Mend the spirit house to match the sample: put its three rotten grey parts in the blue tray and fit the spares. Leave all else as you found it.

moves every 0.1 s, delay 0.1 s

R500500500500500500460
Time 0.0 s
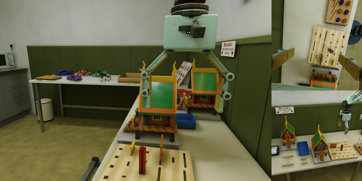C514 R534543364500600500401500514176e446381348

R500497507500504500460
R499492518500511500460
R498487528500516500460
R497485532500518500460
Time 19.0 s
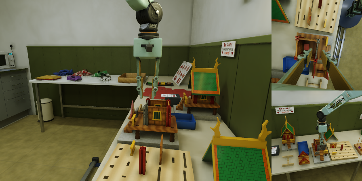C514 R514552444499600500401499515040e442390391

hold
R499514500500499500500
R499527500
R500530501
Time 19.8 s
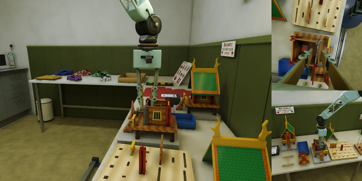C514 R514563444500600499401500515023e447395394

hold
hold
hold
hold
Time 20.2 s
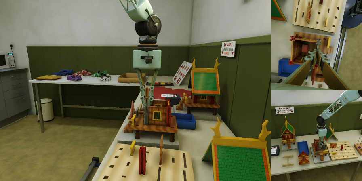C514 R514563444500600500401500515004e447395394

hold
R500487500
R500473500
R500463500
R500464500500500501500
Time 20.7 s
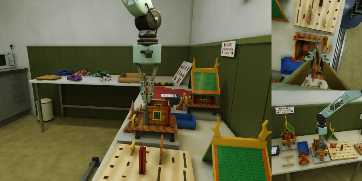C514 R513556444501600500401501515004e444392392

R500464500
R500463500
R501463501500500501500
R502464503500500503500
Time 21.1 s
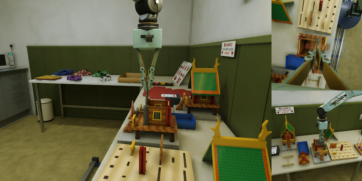C514 R514538444500600500401500515004e436385386

R510471513500500506500
R519480524501500509500
R527497534501500511500
R531508539502500511500
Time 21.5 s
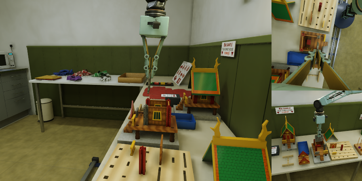C514 R519529451491600500401491514004e439387388

R532517540503501511500
R530520538503501510500
R528524535504501509500
R525526532504501509500
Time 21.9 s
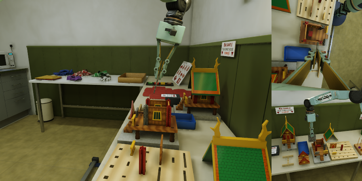C514 R532536468474597502405474515004e463413403

R524529529504501509500
R521531526504500509500
R518534524503500508500
R515537521503501508500
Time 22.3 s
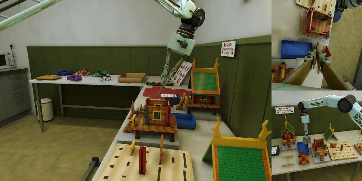C514 R540546478463593504408463514004e476432410

R513540517503501509500
R511543514503501509500
R508546510503501510500
R505547507503501510500
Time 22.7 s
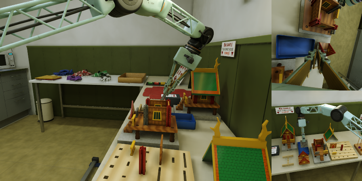C514 R545563486451587506414450513004e491465417

R504541504502501508500
R502531502502501506500
R500517500
hold
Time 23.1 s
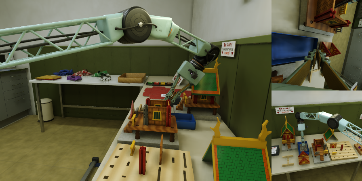C514 R546576487443582508419443513004e496482418

hold
hold
R500511500
R500520501
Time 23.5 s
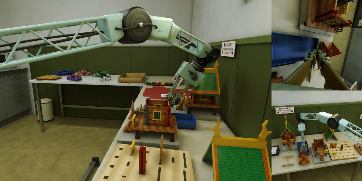C514 R546577487443582509419443513004e496482417

R500526501
R500524500
R501519500
R501513500500500500528
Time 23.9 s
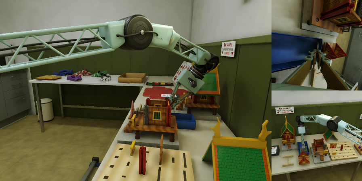C514 R546588487443582509419442513004e498489418

hold
R500501500
hold
hold
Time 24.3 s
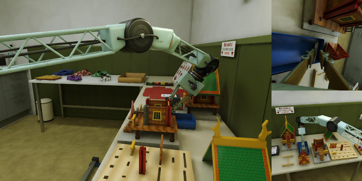C514 R546589487443581508419442513030e498491418

hold
hold
hold
hold
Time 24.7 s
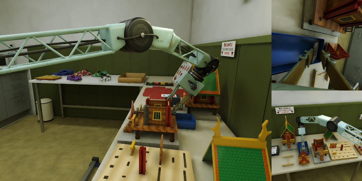C514 R546589487443582508419442513034e498491418

hold
hold
R507490499
R514478498499501499500
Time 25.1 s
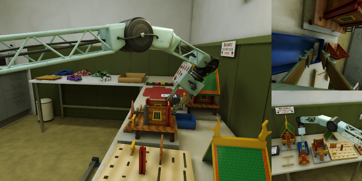C514 R547588487443582508419442513034e498491418

R514469497498506498500
R507466498496511498506
R502465496495514497500
R499466495494516495500
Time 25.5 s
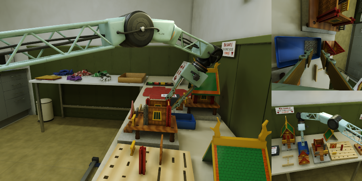C514 R551576486446584511420445524038e498486416

R495466492494517495500
R492466489493517495500
R489470485493517495500
R486471481493518494500
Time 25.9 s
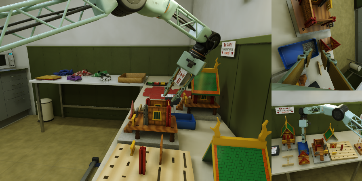C514 R548561481456588516427454551040e489451409

R484474477493518494500
R482478475493518495500
R480483474492517495500
R479486472492517495500
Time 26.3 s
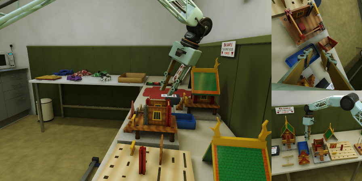C514 R540552471468593519441465572040e476424400

R479489472492517495500
R479491471492518496500
R479494471491517496500
R478496470491517496500
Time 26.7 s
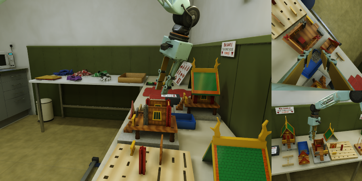C514 R532549460478596518458474587040e466410394

R478496470491517496500
R478497470492518496500
R478497471492518496500
R478498470491517496500
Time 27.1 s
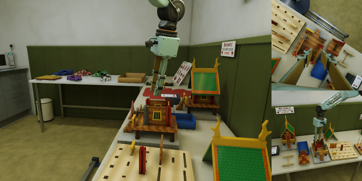C514 R522548446489599512484486598040e450394386

R478500470491517496500
R479502471492518496500
R483505476493515497500
R488507484494511498500
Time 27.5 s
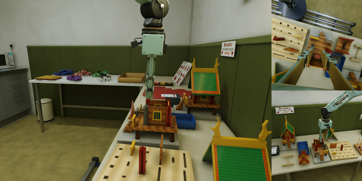C514 R514548435497600505507495600040e442387383

R494507491495506499500
R497504496497503500500
R499501499498501500500
hold
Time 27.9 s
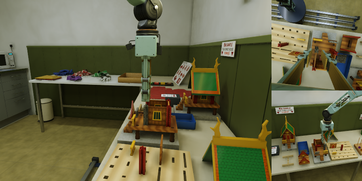C514 R512550431500600501515499599040e440386383

hold
hold
R501509500500498500500
R501518500500497500500
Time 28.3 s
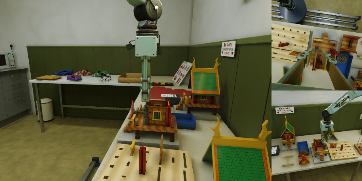C514 R512551431500600500514500599040e440386383

R501526500
R500525499500499500500
R500520499
R500512500500500499460
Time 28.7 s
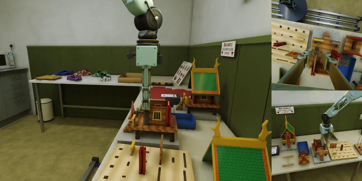C514 R512560431499600500512500599040e444390386

R500506500
R500503500
R500501500
hold
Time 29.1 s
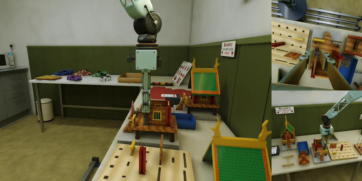C514 R512563431500600500512500599019e446391387

hold
hold
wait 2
R500486500
R500472500
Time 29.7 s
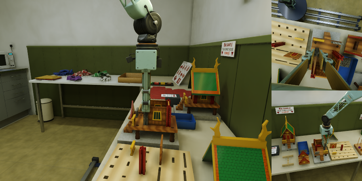C514 R512563431500600500512500599019e446391387

R499463499
R499463500
R499463500
R499461500500499501500
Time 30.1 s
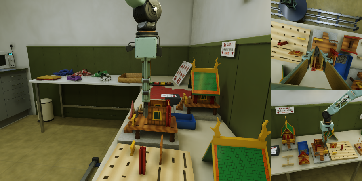C514 R512550431501600500512500599019e439385383

R500463500500497502500
R502463502501495502500
R509465508503489503500
R517470514504484504500
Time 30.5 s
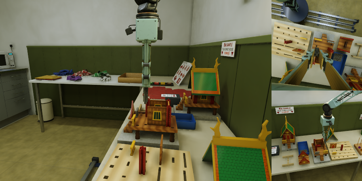C514 R512531432499600502507498600019e432380377

R525484521505481504500
R531498526505481504500
R533508528505481504500
R533513528506481504500
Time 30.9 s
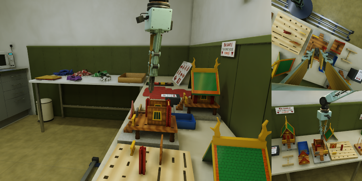C514 R523525441492599506480492598019e443387382

R532516527507480503500
R532518526507481502500
R531520526507481502500
R530521526506481502500
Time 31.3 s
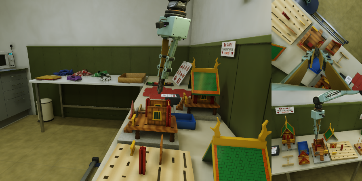C514 R536531452483598510455484588019e459402389

R529522525506481503500
R529523525506481503500
R529525524507481503500
R527527523507482503500
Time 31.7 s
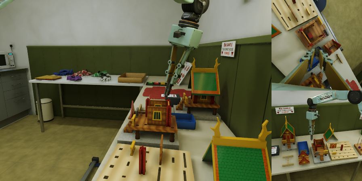C514 R546538461476597511436476573019e471416396

R525530521507482503500
R524532520507481503500
R521534518506482503500
R518535515506483503500
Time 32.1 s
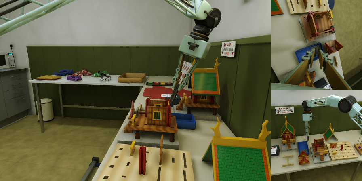C514 R557549470468594511420467550019e485440404

R514538512506483503500
R511541509506482503500
R507537506505484503500
R503529503503488502500
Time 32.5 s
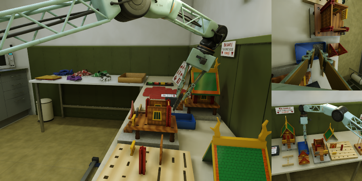C514 R563566476460591508411459522019e497472411

R501516501502494501500
hold
R500501499
hold
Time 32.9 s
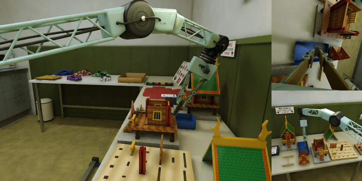C514 R564571477458590507411457514019e498478412

R500501500
R500507501
R500515501500499499500
R500522500
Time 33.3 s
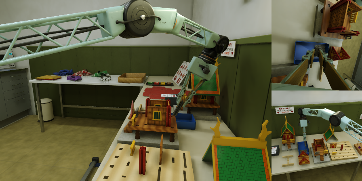C514 R564572477458591507411458514019e498478412

R500522500
R501517500
R500511500500500500529
hold
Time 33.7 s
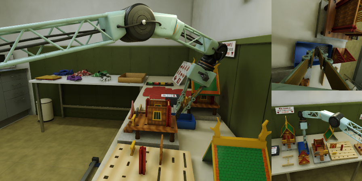C514 R564582477458591506410458514019e499482412

R500502500
hold
hold
hold
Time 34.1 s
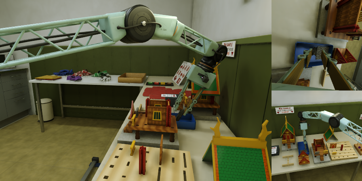C514 R564582477458591506410458514048e499482412

hold
hold
R504489500
R507478499
R506470498
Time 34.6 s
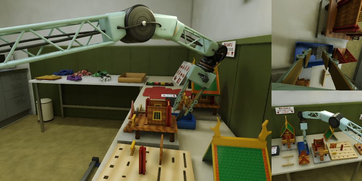C514 R565579477458591506410458514048e499482412

R500472499500500499500
R491475498500500498500
R483478496500500497500
R480480494499500496472
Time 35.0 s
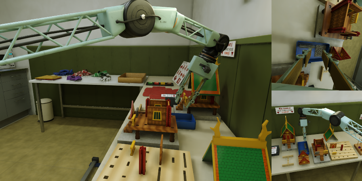C514 R563569476460591507410460514048e495468411

R477480493499500495500
R472478493498500495500
R468477492498500494500
R465477491498500494500
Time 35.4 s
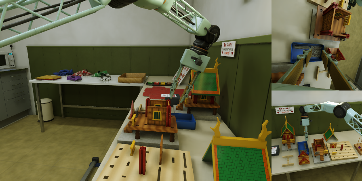C514 R553560473466594506407466515031e484441408

R463477489498499494500
R460475488498499493500
R456475489497499493500
R454475488497500493500
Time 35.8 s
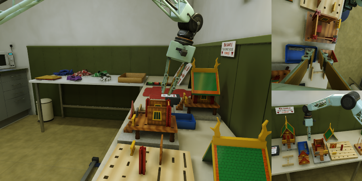C514 R539553469475597505404474515020e471422404

R454478488497500494500
R451484487498499494500
R450493487498499494500
R455510488497500494500
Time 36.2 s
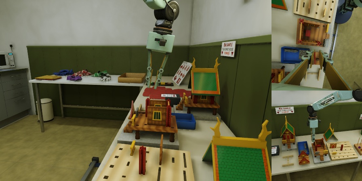C514 R516544462487599504402487515020e445396397

R464527490497500494500
R476539494497500494500
R487542497498500495500
R494535499498500496500
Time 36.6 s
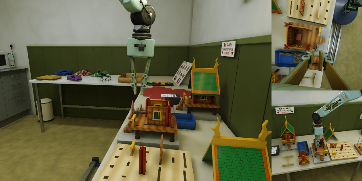C514 R503555458498600501401497515020e439393400

R498525499
R500513500
R501506500
R500502500
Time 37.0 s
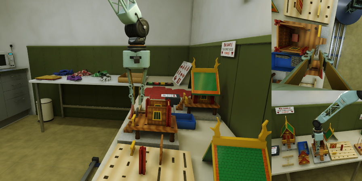C514 R502564458500600500401500515020e441396403

hold
hold
R500502500
R500513499
R500524499501499500500
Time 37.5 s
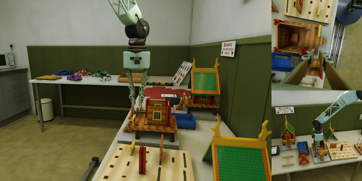C514 R502566458500600500401500515020e442397403

R500525500
R500517500500500500480
R500508500
R500505500
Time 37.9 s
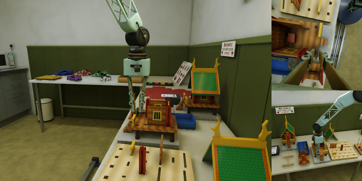C514 R502574458500600500401500515020e445401406

hold
hold
hold
hold
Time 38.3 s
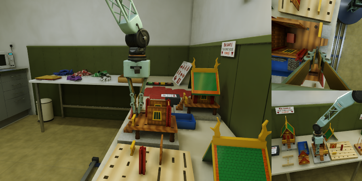C514 R502575458500600500401500515008e445401406

hold
R500484500
R500467500500500499500
R500451500500500497500
R502446501499500494500
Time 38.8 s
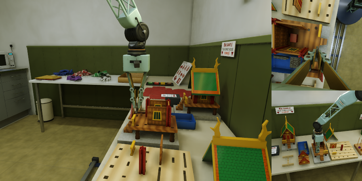C514 R502563458502600501401502515008e439394402

R506443503498500492500
R513446506497500491500
R525460511497500491500
R535477516497500492500
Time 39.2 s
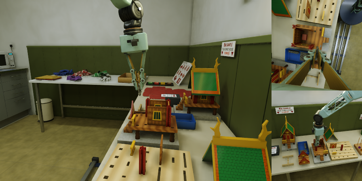C514 R507542460514599499402514514008e429386396

R543500520498500491500
R547519522498500490500
R547532522499500488500
R544536521499500488500
